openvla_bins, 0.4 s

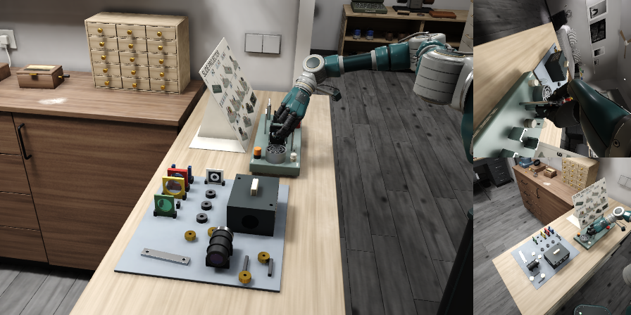R 137 -76 1352, -54 75 39, -11 40 -91, 0, tips 16 38 124, 25 52 126, 7 54 125, -10 43 56, -22 42 51. Base. Camera 695, 2 -87 -49

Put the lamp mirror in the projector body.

129 132 130 132 126 135 0 128 128 128 128 128 128 128 128 128 128 128 128 128 128 128 128 128 128
